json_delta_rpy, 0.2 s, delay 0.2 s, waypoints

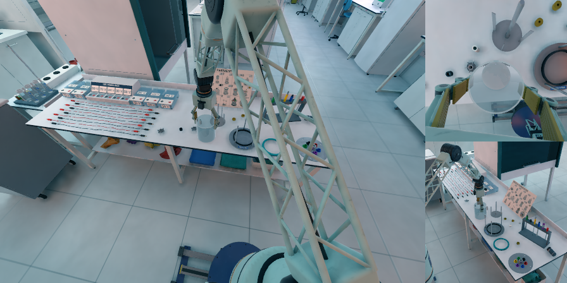R 793 403 126, 0 0 -100, -21 -98 0, 133. Base. Camera 55 223 866, 62 11 -78, 18 -98 0

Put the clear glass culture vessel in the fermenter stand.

{"arm": {"position": {"x": 0.5, "y": -0.1, "z": 43.3}, "rotation": {"roll": 0.0, "pitch": 0.1, "yaw": 0.0}, "grip": 0.67}, "base": {"forward": 0.0, "left": -0.5, "turn_left": 0.0}}
